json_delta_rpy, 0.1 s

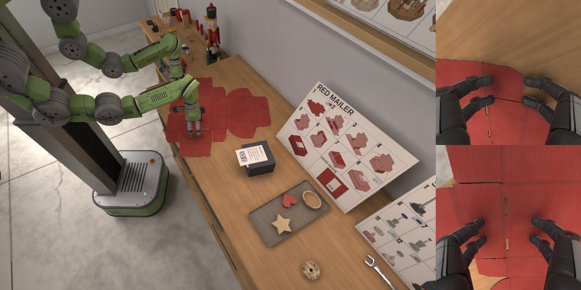R 547 -21 17, 2 1 -100, -3 100 1, 79, tips 18 -48 146, 18 47 145, -18 47 146, -18 -49 146. L 432 246 4, 1 -24 -97, -1 97 -24, 45, tips 18 31 130, 18 -30 131, -18 -30 131, -18 30 130. Base. Camera 700 -711 870, -4 56 -82, 100 3 -4

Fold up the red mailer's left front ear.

{"right": {"grip": 0.64}, "left": {"position": {"x": 0.1, "y": 0.0, "z": 2.0}, "rotation": {"roll": -2.1, "pitch": 0.0, "yaw": 0.0}}}
